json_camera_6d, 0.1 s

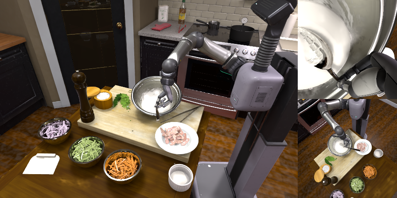R 41 35 958, -70 69 16, 71 70 10, 0, tips 13 35 104, 14 43 105, 5 37 53, -8 36 47. Camera 1613, 1 -81 -59
{"arm": {"position": [0.041, 0.035, 0.958], "rotation": [0.039, -0.184, 0.982, 0.710, 0.697, 0.102], "gripper": 0.000, "thumb": [0.013, 0.035, 0.104], "index": [0.014, 0.043, 0.105], "middle": [0.005, 0.037, 0.053], "ring": [-0.008, 0.036, 0.047]}}

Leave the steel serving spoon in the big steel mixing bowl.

{"arm": {"position": [0.042, 0.040, 0.962], "rotation": [0.039, -0.184, 0.982, 0.710, 0.696, 0.102], "gripper": 0.000, "thumb": [0.018, 0.059, 0.091], "index": [0.019, 0.018, 0.090], "middle": [0.005, 0.037, 0.053], "ring": [-0.008, 0.035, 0.047]}}
